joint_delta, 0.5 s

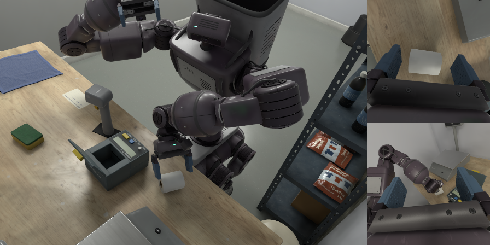R joints 96 51 -3 143 -112 80 62, 475 -67 458, 58 81 -7, 78 -58 -23, 94. L joints 141 63 -122 130 -101 89 155, 581 232 98, 28 57 -77, 90 -44 0, 94. Torso joints 138. Camera 1016 553 807, -59 -43 -68, -68 72 13

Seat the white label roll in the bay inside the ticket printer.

R498500500500499499499500 L491496497499493498507500
